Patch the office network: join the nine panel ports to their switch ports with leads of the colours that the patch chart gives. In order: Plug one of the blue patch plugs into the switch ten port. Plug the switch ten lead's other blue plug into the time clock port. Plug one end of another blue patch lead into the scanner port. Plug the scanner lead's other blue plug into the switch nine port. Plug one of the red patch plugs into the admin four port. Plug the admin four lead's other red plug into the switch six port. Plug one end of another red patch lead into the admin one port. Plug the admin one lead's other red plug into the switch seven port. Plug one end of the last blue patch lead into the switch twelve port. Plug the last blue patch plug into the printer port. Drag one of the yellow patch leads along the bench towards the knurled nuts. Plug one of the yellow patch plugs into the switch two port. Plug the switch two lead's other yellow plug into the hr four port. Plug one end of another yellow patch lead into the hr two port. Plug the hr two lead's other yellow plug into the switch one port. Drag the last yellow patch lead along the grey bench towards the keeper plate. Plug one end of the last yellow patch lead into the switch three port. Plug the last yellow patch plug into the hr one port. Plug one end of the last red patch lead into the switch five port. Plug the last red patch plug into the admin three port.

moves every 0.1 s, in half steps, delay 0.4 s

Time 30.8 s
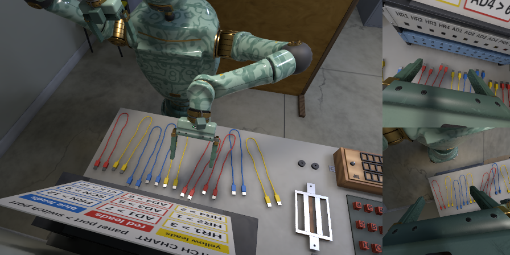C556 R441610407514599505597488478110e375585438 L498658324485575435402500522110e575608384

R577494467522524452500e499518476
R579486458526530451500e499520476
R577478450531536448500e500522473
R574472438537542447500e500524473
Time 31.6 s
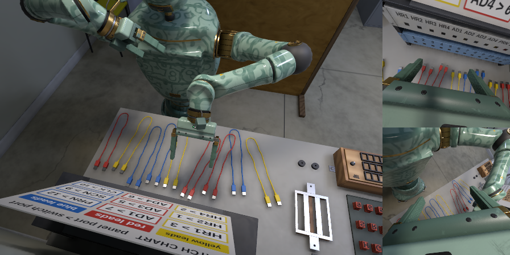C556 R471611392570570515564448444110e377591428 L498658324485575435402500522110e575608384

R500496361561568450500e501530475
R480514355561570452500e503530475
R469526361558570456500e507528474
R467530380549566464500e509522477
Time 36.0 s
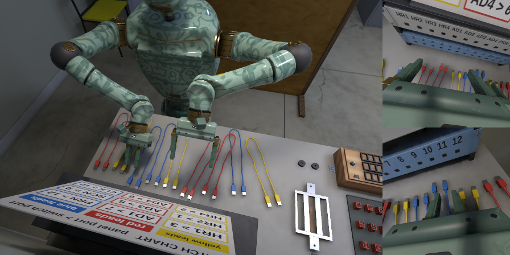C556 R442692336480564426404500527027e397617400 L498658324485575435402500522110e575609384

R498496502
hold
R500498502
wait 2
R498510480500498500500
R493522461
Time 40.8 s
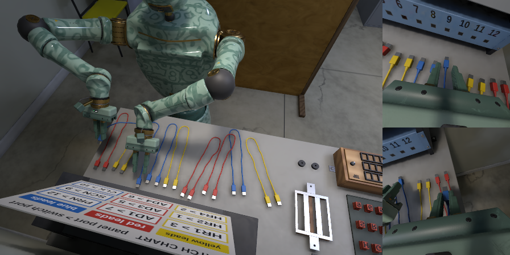C556 R411683360486582444403500525014e362610428 L449695331488565425401500516027e521622371

L498510492
L499506496
L501506496
L502504498
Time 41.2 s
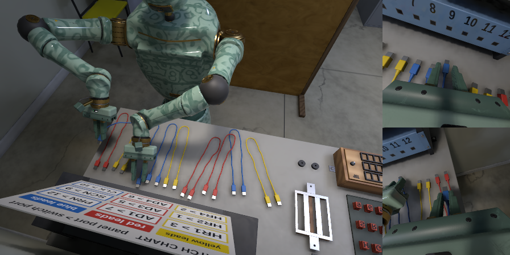C556 R411683360486582444403500525014e362610428 L448700326491564424401500512027e517627371

L500502500500500500473
hold
hold
hold
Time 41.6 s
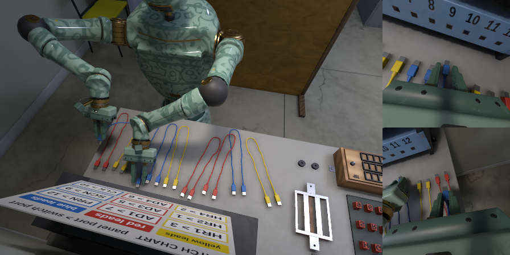C556 R411682360486582444403500525014e362610428 L448702325491564424401500512027e516629370

L504498499
L504470507e501472504
L503436516
L502410516
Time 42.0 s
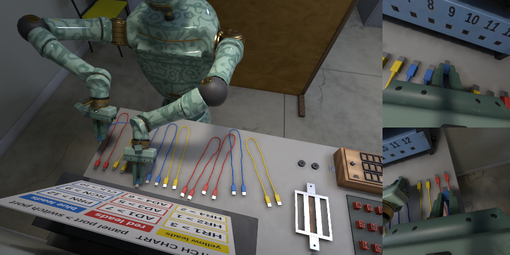C556 R411683360486582444403500525014e362610428 L448702325491564424401500512013e516629370

R500492502 L502398510
R500468500 L499394506
R502440500 L501392506
R507418494 L505396505
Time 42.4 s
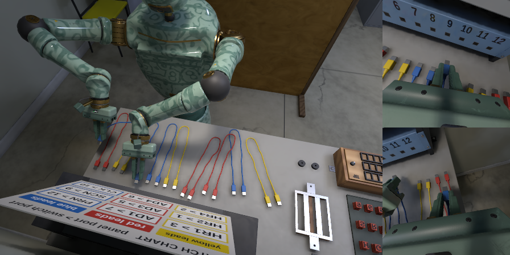C556 R411682360486582444403500525014e362610428 L449693326491564424401500512013e517624371

R519410484496500501500 L517408502
R538430461493498504500 L551444491502502500500
R558456440489498505500 L586480481504506501500e596486497
R572478429484500503500 L603498475506508501500
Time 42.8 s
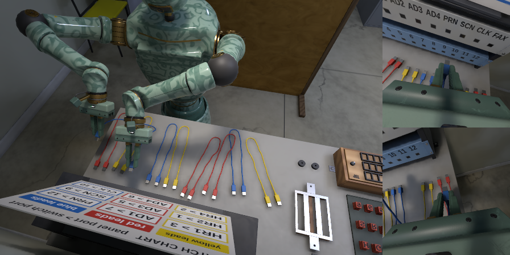C556 R411673360486582444403500525014e362607430 L449670328491565424401500512013e522610374

R574492426482498504500 L603498477508508498500
R572498427482498502500 L598496478508508498500
R570506427482498502500e573510443 L596496479506506499500
R569522431484498503500 L582498482504504499500
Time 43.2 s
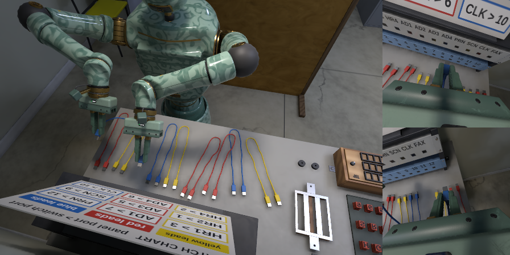C556 R421660349484578439403499524014e370599427 L462660325489566426401500515013e535604376

R560540439486498503500 L561498487504504499500
R540566458488498501500 L531498493
R519588475
R504598481
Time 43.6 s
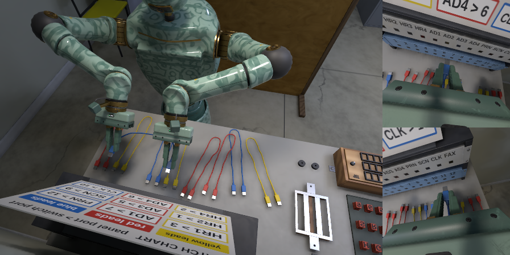C556 R436661333483569430403499523014e387600413 L484660320485570430402500521013e559607377

R497594476498500500500
R490564465
R488532457
R491514467
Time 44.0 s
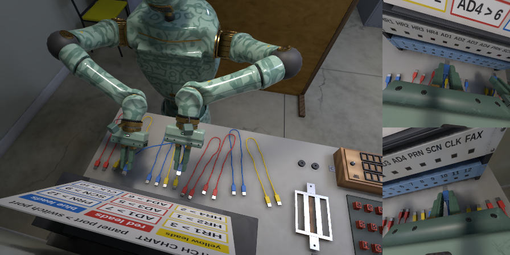C556 R444676324483565426403500522014e397609403 L490659318484571431402500522013e567609379

R494506483
R497502495
hold
hold
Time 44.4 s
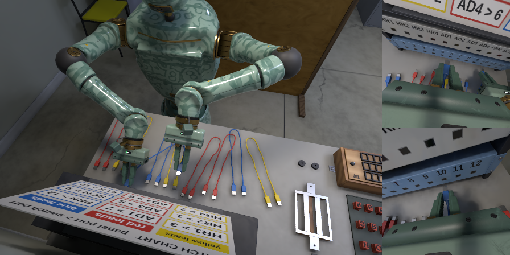C556 R443688316483565426403500523014e400621398 L490659318485571431402500522013e567609379

R496502491
R493504479
R493504477
R495500479e510502498
R496498480
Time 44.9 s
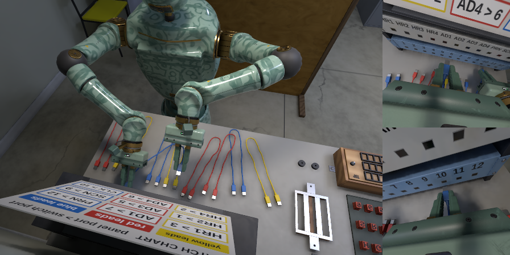C556 R442689315483564425403500522014e400622397 L490659318484571431402500522013e567609379

R493498479
R492500475
R490500472
R490502475
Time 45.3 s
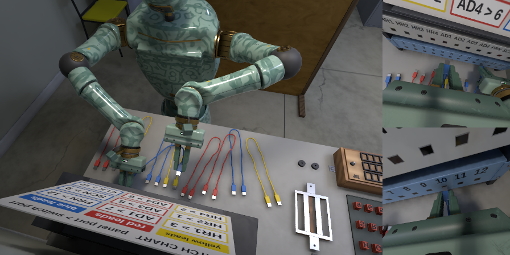C556 R441690310483565426402500522014e402624397 L490659318485571431402500522013e567609379

hold
R493502489
R494502493
R497500497
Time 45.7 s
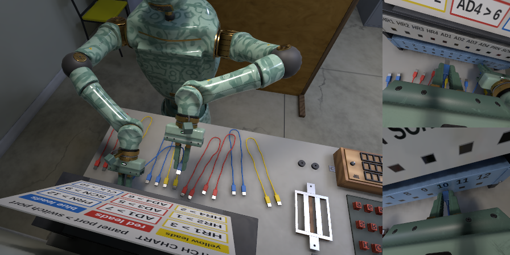C556 R441689307483565426402500522014e403625396 L490659319484571431402500522013e567609379

R497500497
hold
R497500497
hold
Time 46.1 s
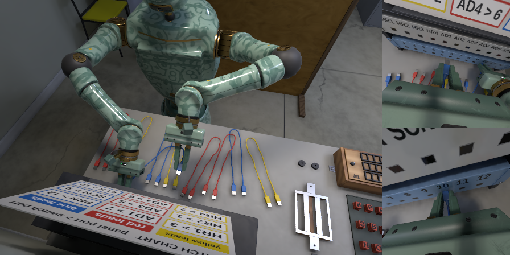C556 R441689307483565426402500522014e403625396 L490659318484571431402500522013e567609379

hold
R498500502
R499500506500500500510
R499498506500500500507
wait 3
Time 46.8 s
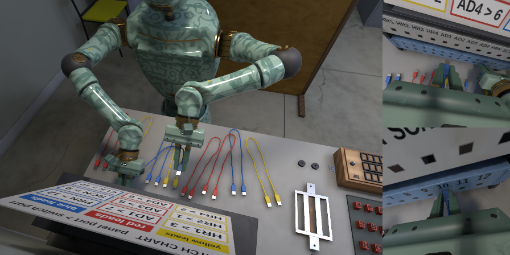C556 R441689307483564425402500522014e403625396 L490659318484571431402500522013e567609379

hold
R503498503 L500498502
R505498503500502500479
hold
R500498502
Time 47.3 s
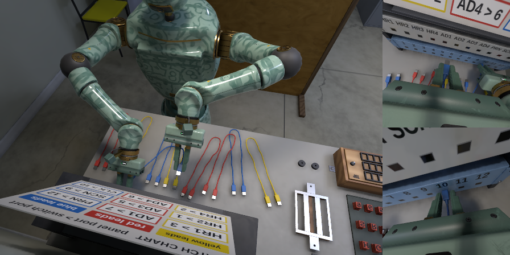C556 R440689308483564425402500522021e402625396 L490659318484571431402500522013e567609379

hold
hold
hold
R499498494
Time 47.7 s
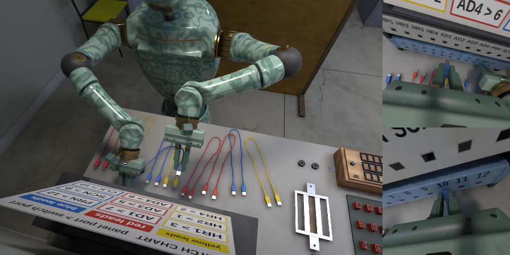C556 R441689308482565426403500523014e403625396 L490659318484571431402500522013e567609379

R497498486
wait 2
R498498492
R500498498
R500498500
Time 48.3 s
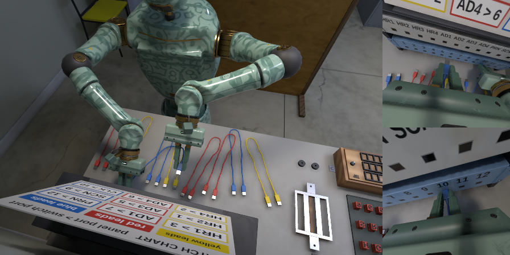C556 R441689308482566427403500523014e403625396 L490659319484571431402500522013e567609379

R500498502
hold
hold
R502498502498500500513
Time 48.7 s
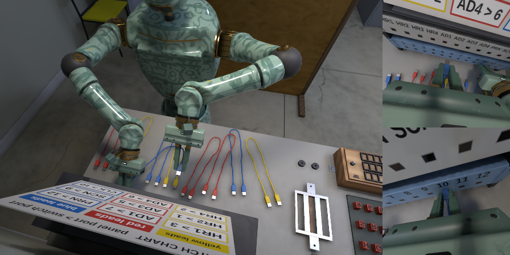C556 R441689308482565426403500523014e403625396 L490659318484571431402500522013e567609379

hold
R500498502
hold
R502492520
R511484549
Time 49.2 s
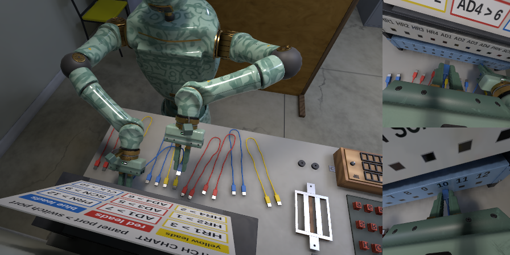C556 R441689308482564426403500523022e403625396 L490659318485571431402500522013e567609379

R517464566
R514436564e487436523
R510416553
R504404538502500500500
